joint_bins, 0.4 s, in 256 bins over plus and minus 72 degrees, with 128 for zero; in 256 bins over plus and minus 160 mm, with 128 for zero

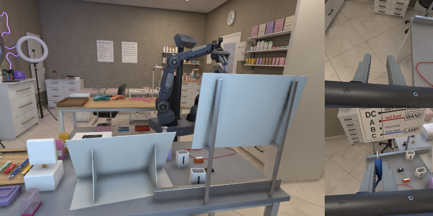R joints -65 29 2 59 110 -99 71, 428 26 560, 80 -34 -50, -39 -92 0, 11. L joints -57 -20 -60 119 146 -19 -7, 474 311 287, 81 -18 -56, -21 -98 0, 27. Torso joints 480. Base. Camera 1255 -859 545, -85 47 -25, 47 88 4

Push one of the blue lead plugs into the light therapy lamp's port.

128 128 128 128 128 128 128 0 128 128 128 128 128 128 128 62 128 128 128 128
